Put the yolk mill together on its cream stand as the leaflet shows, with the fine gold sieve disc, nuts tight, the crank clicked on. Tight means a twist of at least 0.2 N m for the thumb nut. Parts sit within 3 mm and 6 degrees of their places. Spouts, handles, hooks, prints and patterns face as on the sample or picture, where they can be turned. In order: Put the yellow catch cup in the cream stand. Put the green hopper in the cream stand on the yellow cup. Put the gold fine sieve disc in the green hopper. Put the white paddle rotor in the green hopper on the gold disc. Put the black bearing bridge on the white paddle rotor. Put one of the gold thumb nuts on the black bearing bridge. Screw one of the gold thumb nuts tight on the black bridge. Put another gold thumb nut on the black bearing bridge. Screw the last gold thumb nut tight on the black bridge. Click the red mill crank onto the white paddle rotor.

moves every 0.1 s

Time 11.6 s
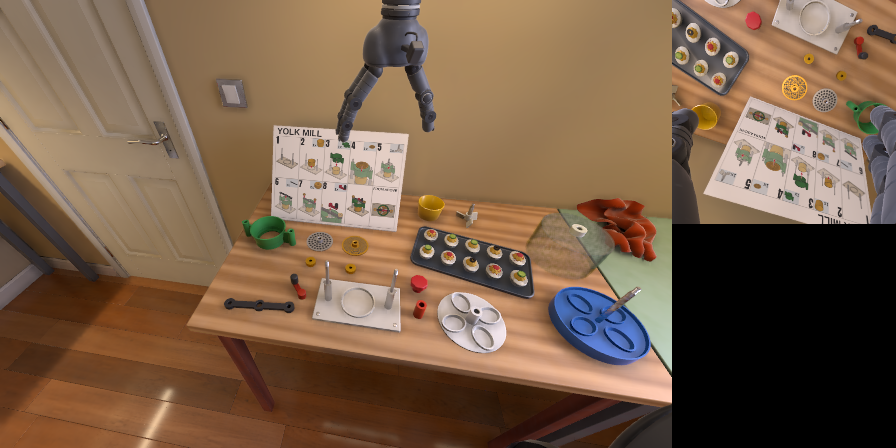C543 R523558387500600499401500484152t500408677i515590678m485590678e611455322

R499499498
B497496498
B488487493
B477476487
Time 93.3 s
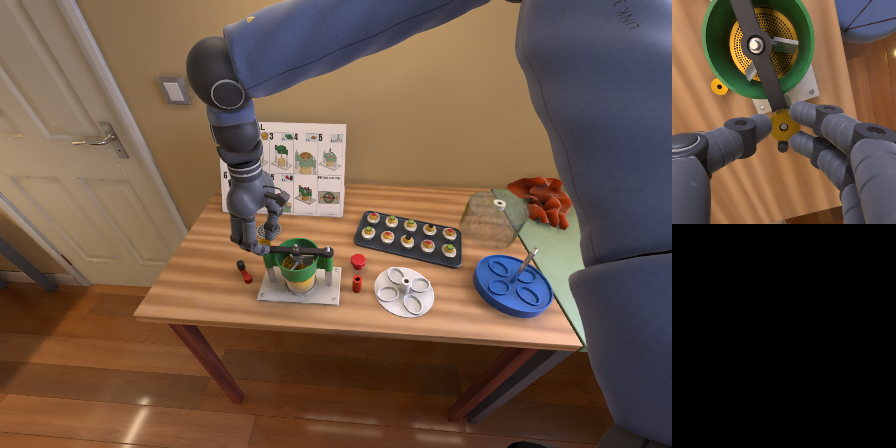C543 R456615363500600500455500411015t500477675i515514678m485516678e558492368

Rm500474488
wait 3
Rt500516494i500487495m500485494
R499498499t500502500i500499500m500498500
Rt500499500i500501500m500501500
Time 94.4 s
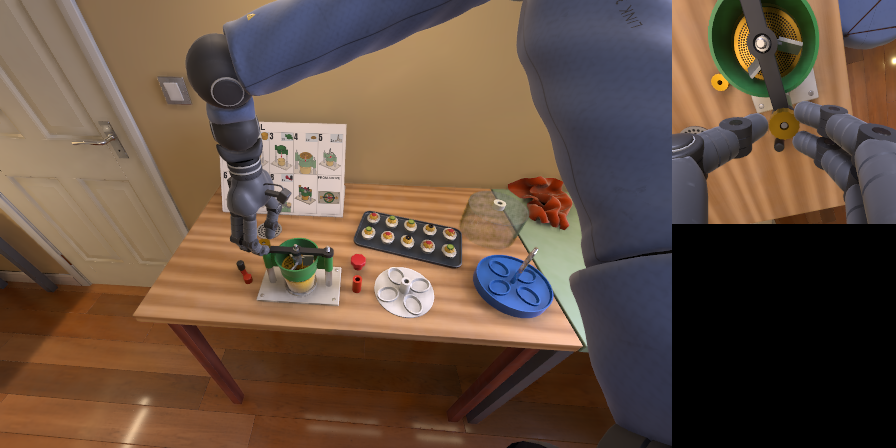C543 R456614363500600499460499408025t500472675i515520678m485521678e558492367

R499483499500497500500t500499501m500506500
R500479501500491500500t500502501i500504500e504486492
R502479505500485500500i500500501
R503480510501482500500
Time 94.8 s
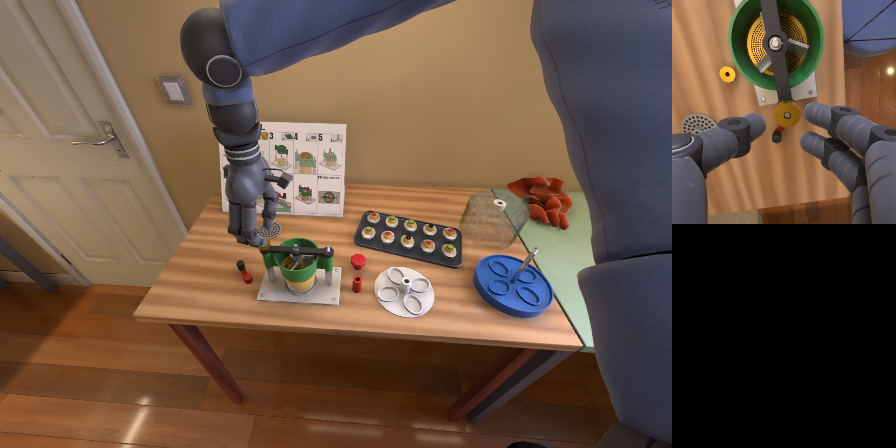C543 R456606364500600499472499404033t500472676i515528678m485527678e560486364

R505484514501481500500i500499500
R505487517500481500500
R506490519500482499500
R507494519501482499500e504494496
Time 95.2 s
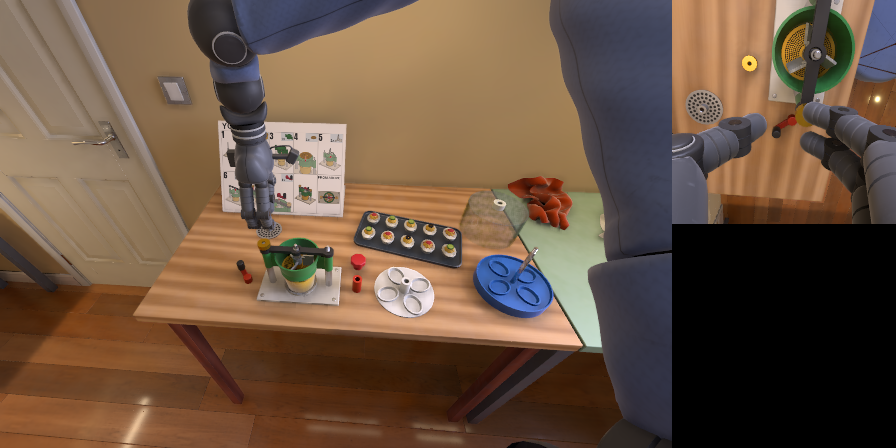C543 R459601371500600499500499400032t500472676i515526678m485527678e563482362

R507497520501482500500e505495497
R507502519500482500500e505499499
R507505519500482500500
R507509518501482500500
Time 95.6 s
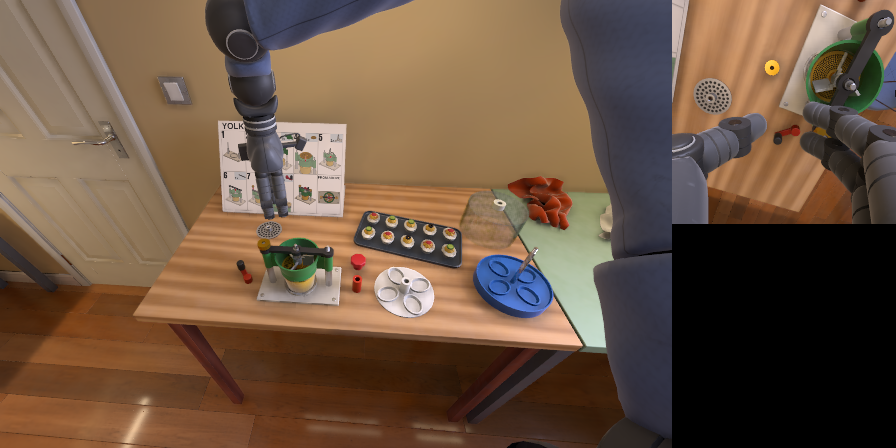C543 R463601380500600499527499404032t500472676i515526678m485527678e564481361

R506510517501481500500
R506513514501481500500
R505515513501482500500
R505517512501482500500e499506504
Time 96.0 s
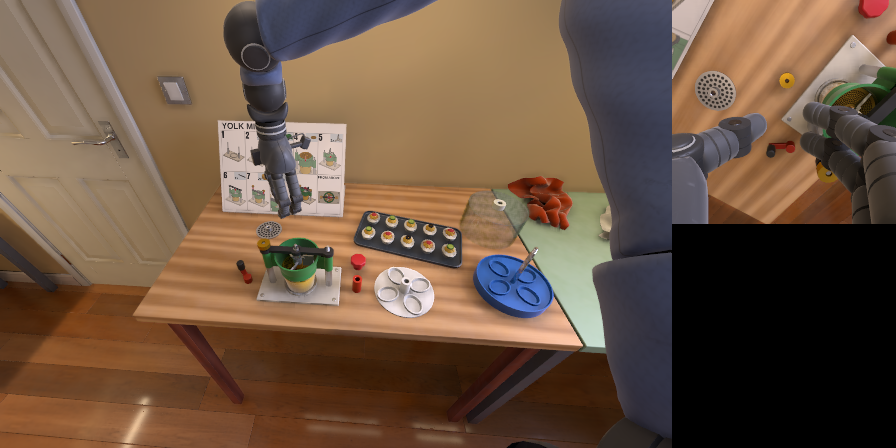C543 R466607387500600499552500415032t500472676i515526678m485527678e565483362

R504517510500482500500e498506504
R504518508500482500500e498507505
R503520507501482500500
R503520505501482500500
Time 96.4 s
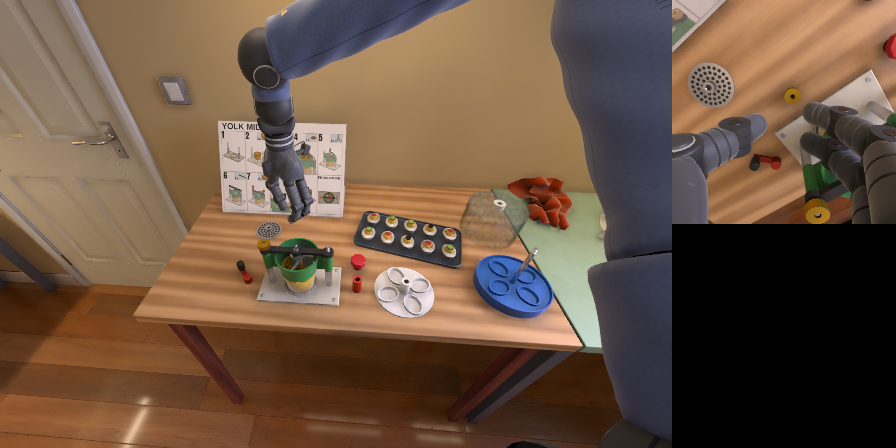C543 R468616392500600499573500432032t500472676i515526678m485527678e564485363

R502521502501482500500
R502521500500482500500
R502521498500482500500
R501521497501482500500
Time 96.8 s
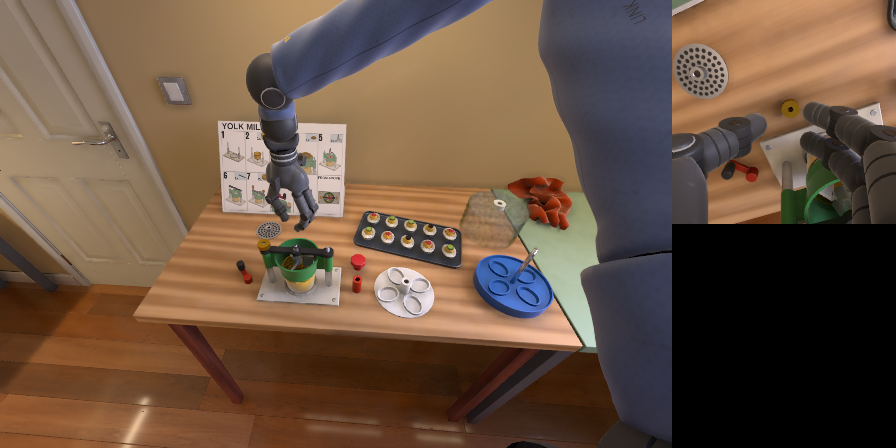C543 R469626392500600499589499454032t500472676i515526678m485527678e562489365

R500521494501482501500e495507504
R499519492500483501500
R500515492500485500500
R500509494500491500500
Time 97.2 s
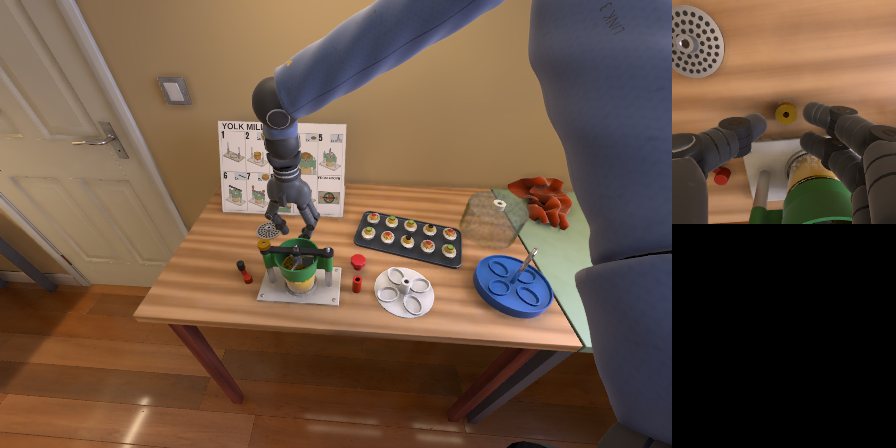C543 R469634390500600499598500478032t500472676i515526678m485527678e560491367

hold
hold
hold
hold
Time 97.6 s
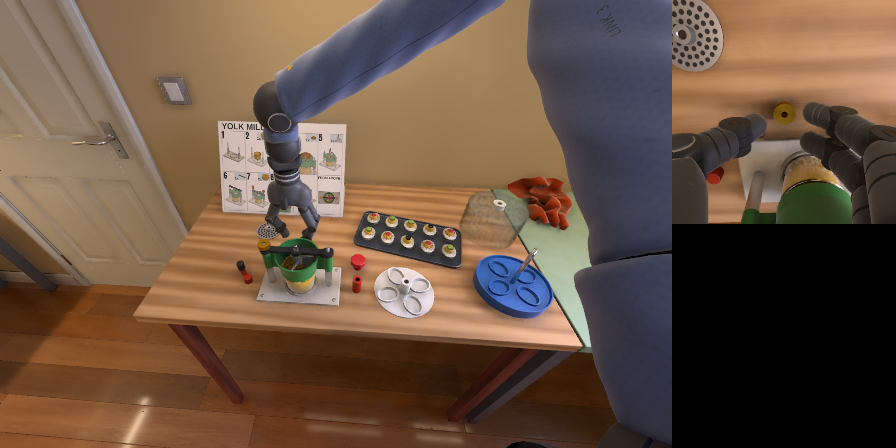C543 R469635390500600499598500481032t500472676i515526678m485527678e560491367

R497509494501493499500t500498500i500502500m500501500
R496520490501487499500
R496527491500487499500i500501500
R498526495500491500500
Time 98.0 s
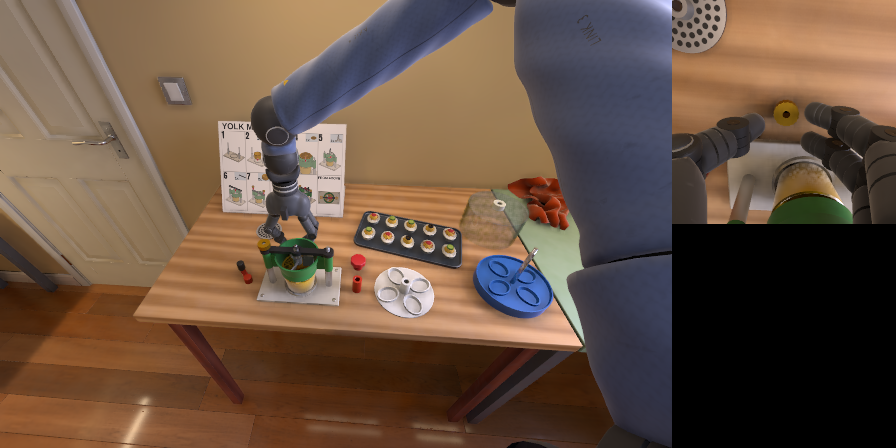C543 R468643387501600500600499495035t500471676i515528678m485528678e556494369

R499522497
R500515498e500517507
R500508499e502515506
Re502508503
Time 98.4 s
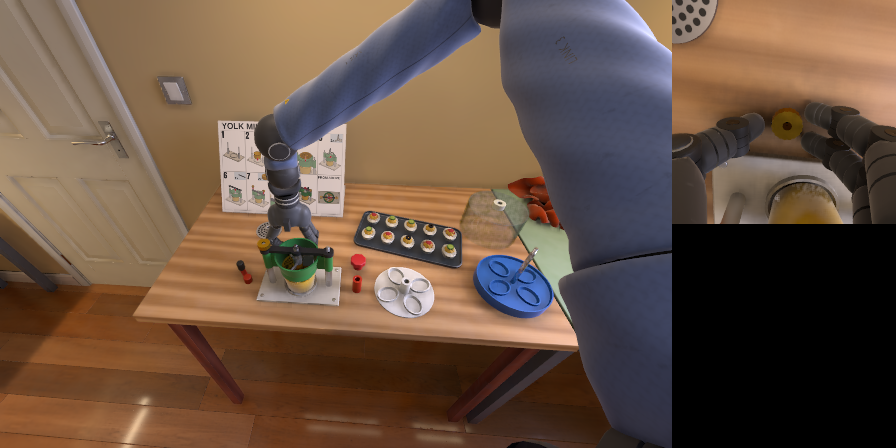C543 R468650387500600500600500498035t500470676i515528678m485528678e555500371

hold
hold
Rt500505500i500495500m500495500
hold
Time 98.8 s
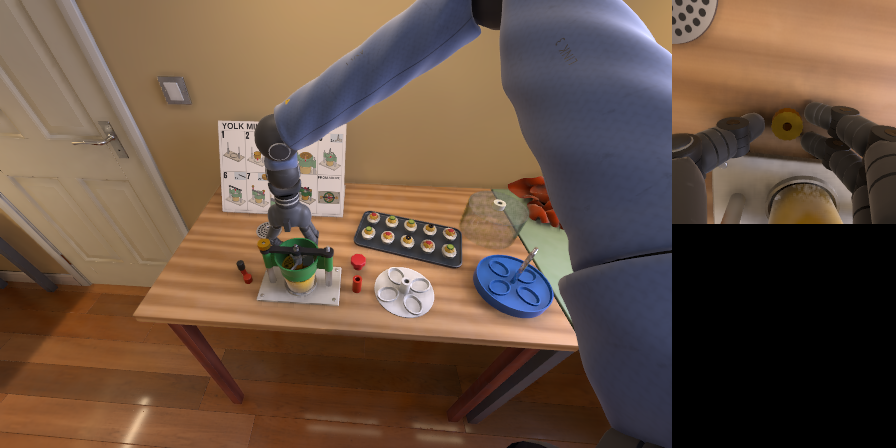C543 R468650387500600500600500498033t500471676i515527678m485527678e556500371

Rt500505500i500495500m500495500
Rt500505500i500495500m500495500
Rt500504500i500495500m500495500
Rt500505500i500495500m500495500
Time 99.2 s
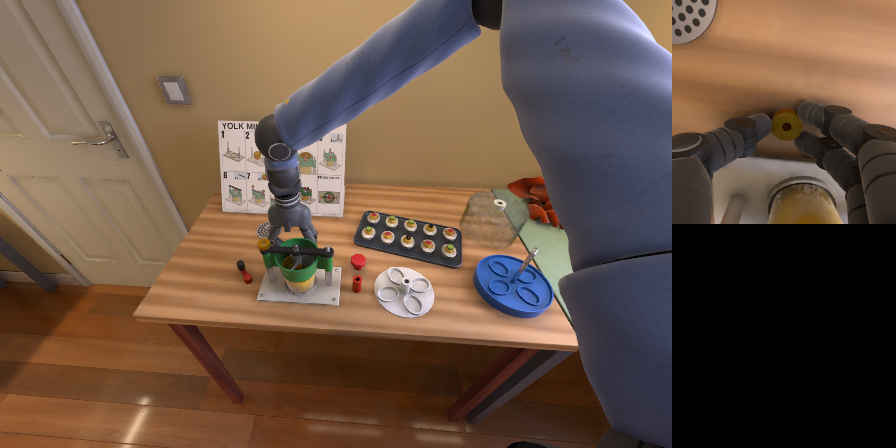C543 R468650387500600500600500498021t500477677i515521678m485521678e556500371

Rt500499500i500501500m500499500
Rt500504499i500497499m500498499
Rt500508497i500494498m500495498
Rt500509497i500493498m500494498
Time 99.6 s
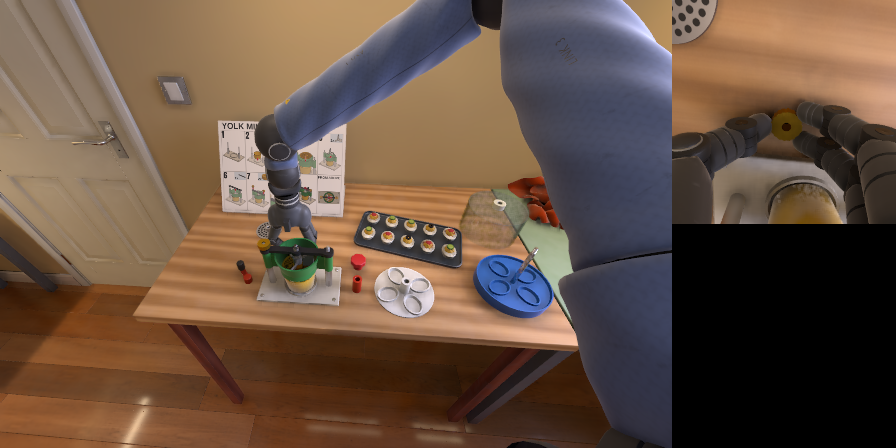C543 R468650387500600500600500498019t500478677i515521678m485520678e556500371

R499496499t500507497i500495498m500495498
R499491498t500507498i500494498
R500484499
R502477500
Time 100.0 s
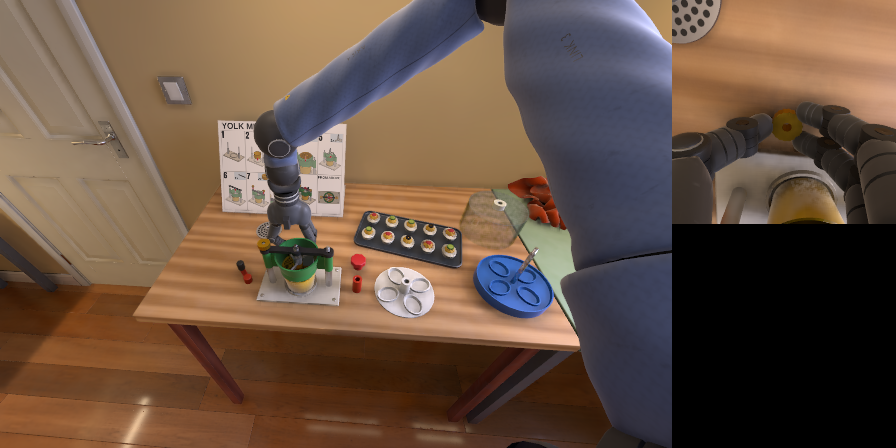C543 R468647386500600500600500498019t500479676i515520678m485519678e557498370

R507469500
R514463500500501500500
R520458498500502499500t500508497i500493498m500494498
R524456495500502499500t500509497i500492498m500493498
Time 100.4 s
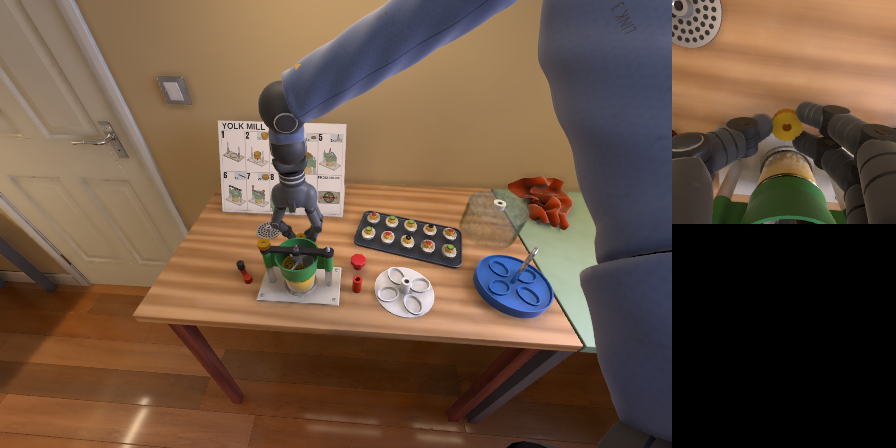C543 R474632387500600501600500497018t500479677i515520678m485519678e565489365

R523456489499502500500e529474481
R523458482499502500500t500510497
R521462474500502499500m500493498
R518467467500502499500i500492497
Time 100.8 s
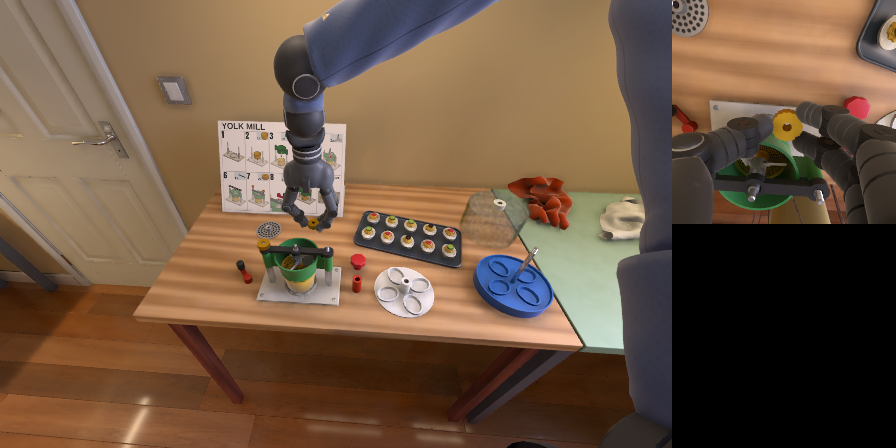C543 R484615380500600501600500494018t500479677i515520678m485519678e578478357

R515474463e522483483
R513482462499501499500e517487486
R510490463499502499500e513493491
R506496467e510497495
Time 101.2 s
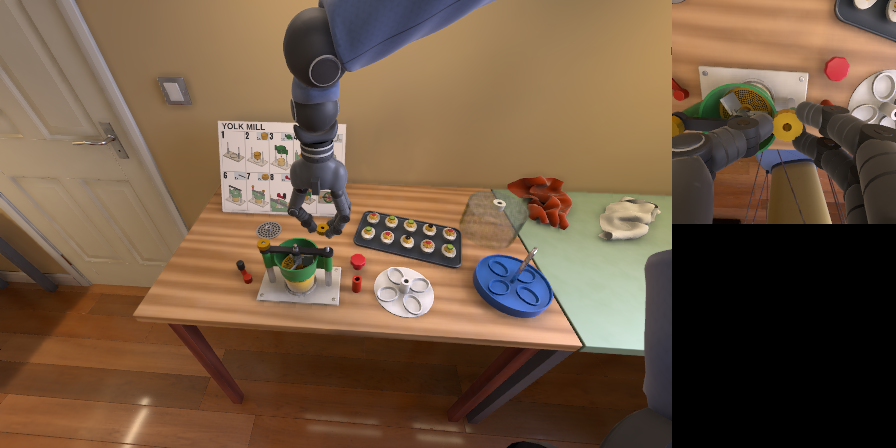C543 R490607365500600501600500491018t500479677i515520678m485519678e586472350

R504501472e506500498
R503502477499501500500e504501499
R502501484
hold
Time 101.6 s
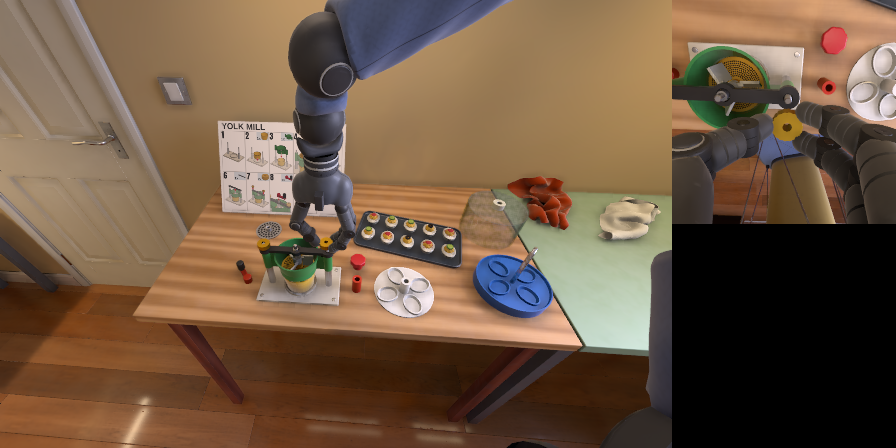C543 R492608355500600500600500490018t500479677i515520678m485519678e588471349

R499499497
hold
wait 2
R499499499
R499500501
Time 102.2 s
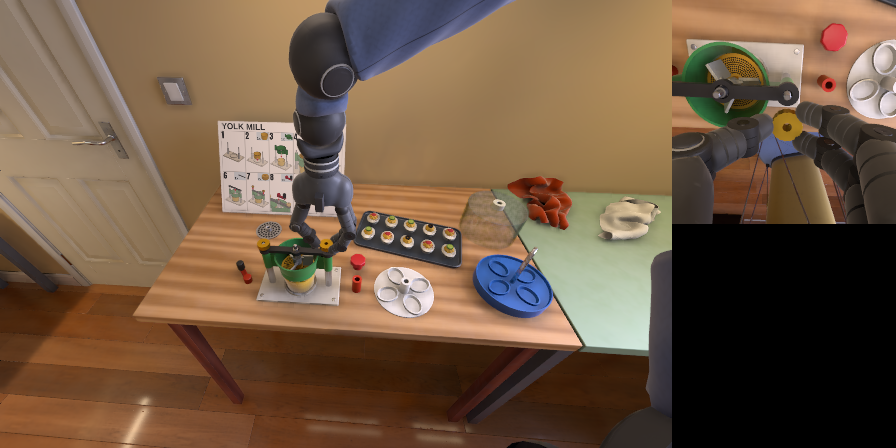C543 R492608355500600500600500490018t500479677i515520678m485519678e588471349

R499501503
R499501504
R499501504
R500501503
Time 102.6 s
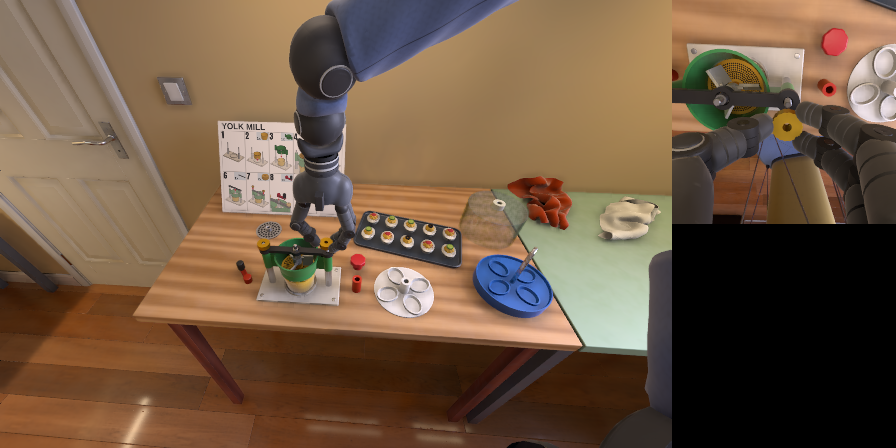C543 R492609357500600500599500490018t500479677i515520678m485519678e588472350

R500501503
R500501503
R499501503
R499501503
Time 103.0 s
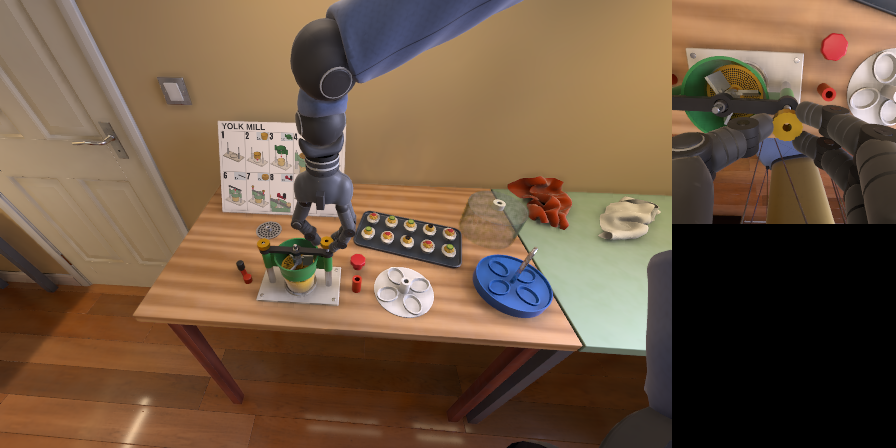C543 R492610359500600500600500490018t500479677i515520678m485519678e588473350

R499502503
R499502501
R499503500
R499504499
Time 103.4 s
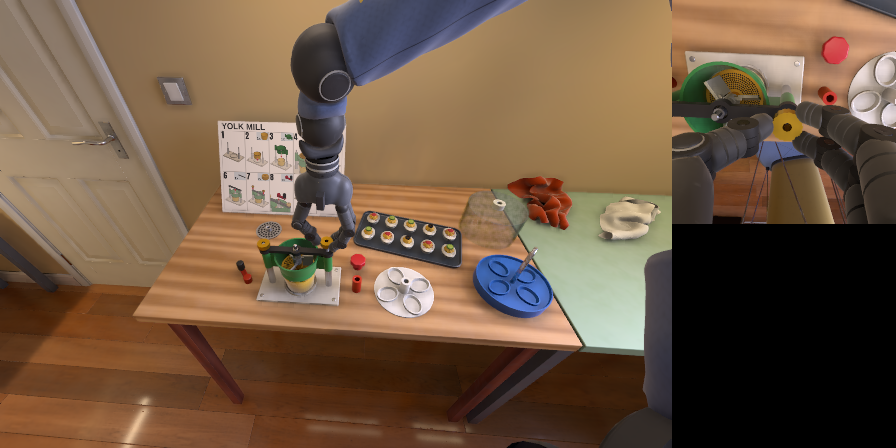C543 R492611360500600500600500490018t500479677i515520678m485519678e588474351

R499504499
R499504499
R499504499
R499504499
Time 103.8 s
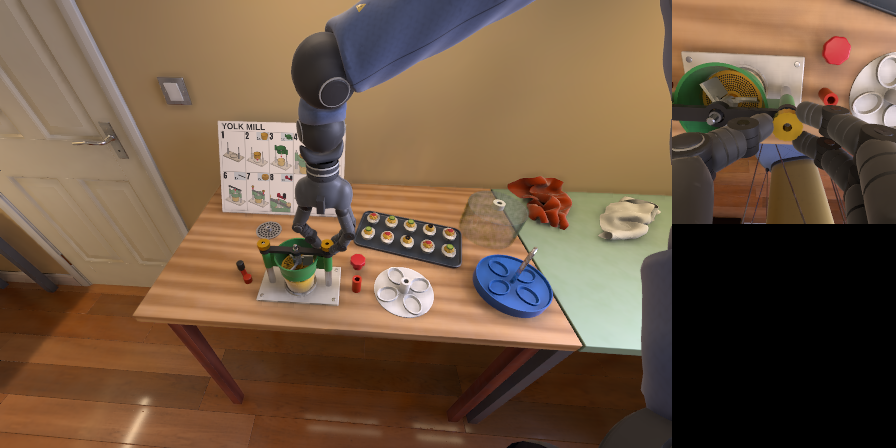C543 R492614360500600500600500490018t500479677i515520678m485519678e587475353

R499503499
R499502499
hold
R499499499
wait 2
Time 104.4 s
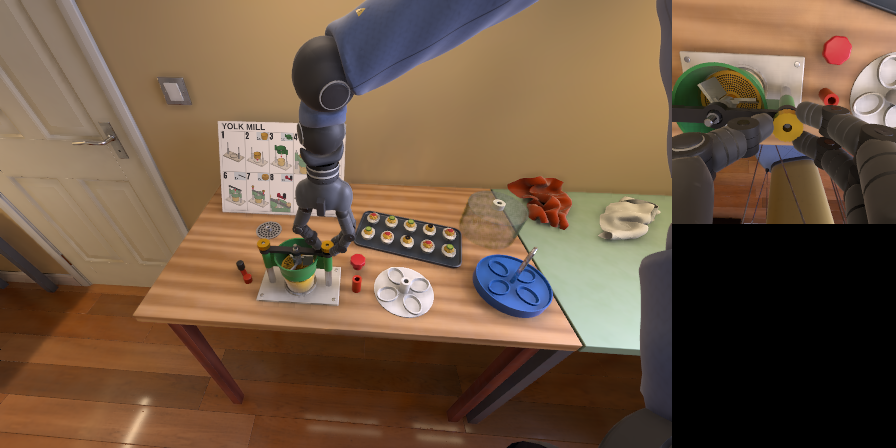C543 R492614360500600500600500490018t500479677i515520678m485520678e587476353

hold
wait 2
R500499499500507500500
R500499498500516500500
R500499498500529500500
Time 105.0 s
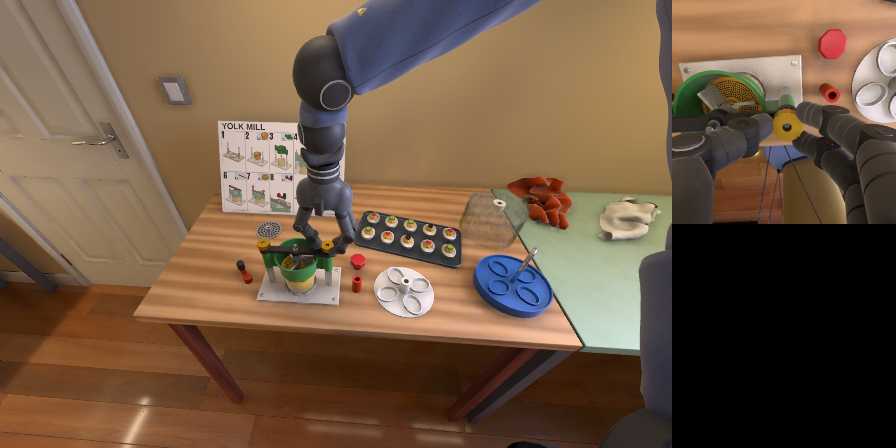C543 R492614360500600500597500474018t500479677i515520678m485519678e588477353

R500499499500541500500e505507503
R500499499500547500500
R500499498500548500500e505508504
R500499498500539500500
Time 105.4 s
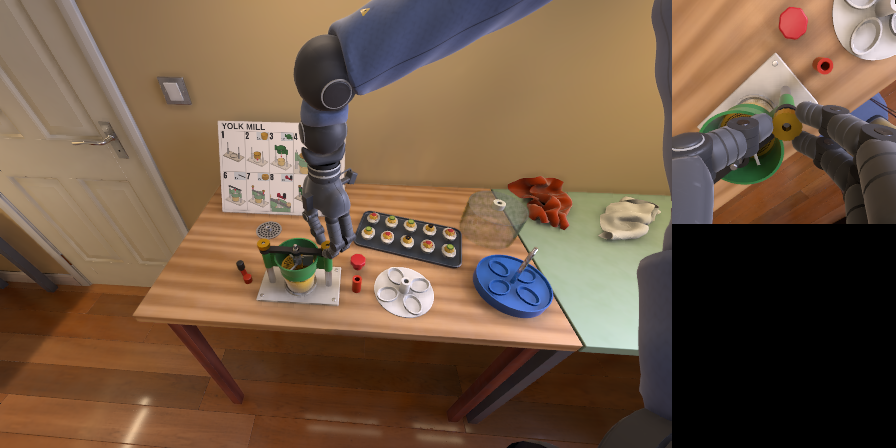C543 R492614360500600500559500420018t500479677i515520678m485519678e589479354

R500499498500520500500
R499499498500506500500
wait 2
Rt500506498i500496499m500496499
Rt500501500i500499500m500499500
Rt500499500i500501500m500501500
Rt500498500i500503500m500503500
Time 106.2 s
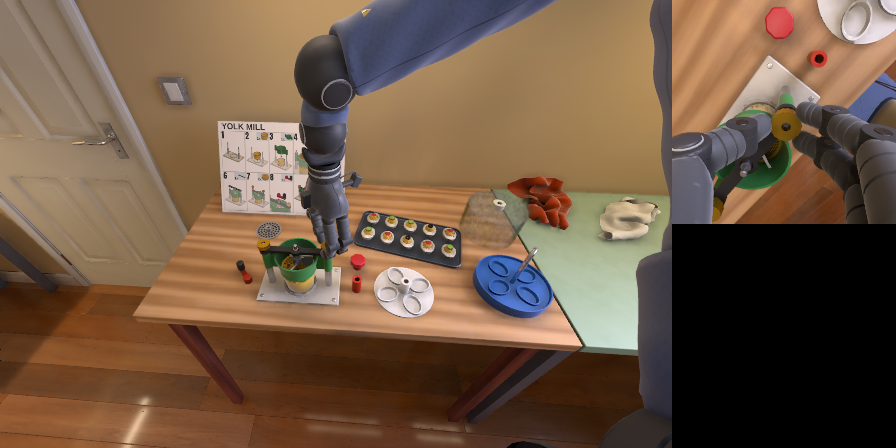C543 R492614360500600500550500414020t500477677i515520678m485519678e590480355

Rt500497500i500504500m500504500
Rt500493500i500508500m500507500
Rt500493499m500507500
Rt500496499i500504500
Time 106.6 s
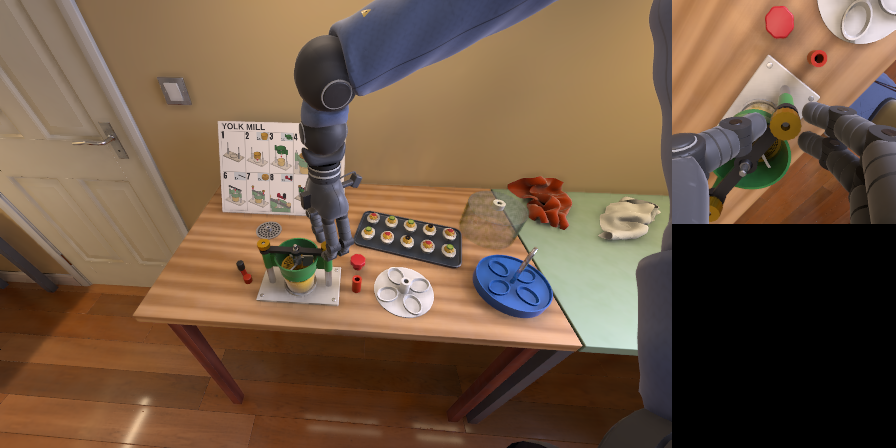C543 R492614360500600500551500414033t500471677i515527678m485526678e590480355

hold
hold
R500499497
R503499493
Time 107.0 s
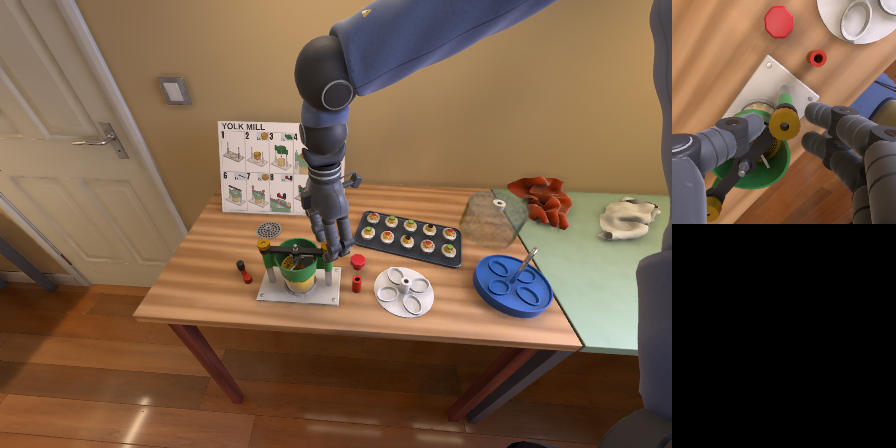C543 R493615359500600500551500414036t500470676i515528678m485528678e590480355

R507499492
R512499496
R515499497t500502500
R516500494e515501494
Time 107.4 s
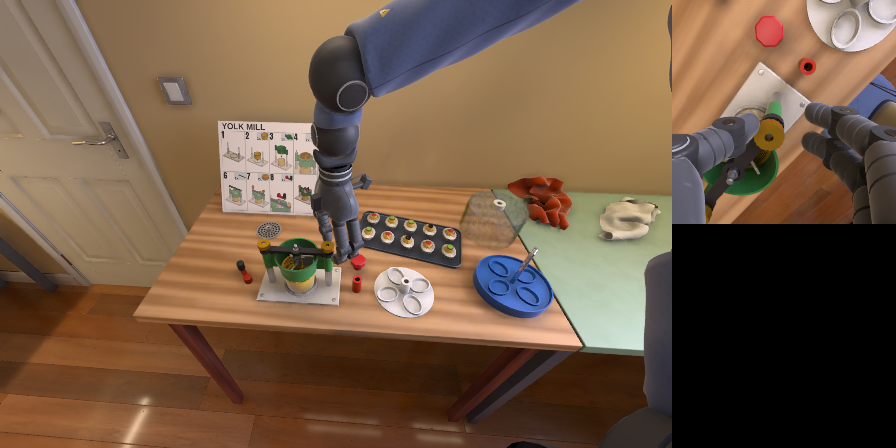C543 R498614358500600500551500414040t500465677i515528678m485528678e595481353

R513500489500500499500t500506499
R509499484t500507499
R503499481t500508499
R496499480t500507499
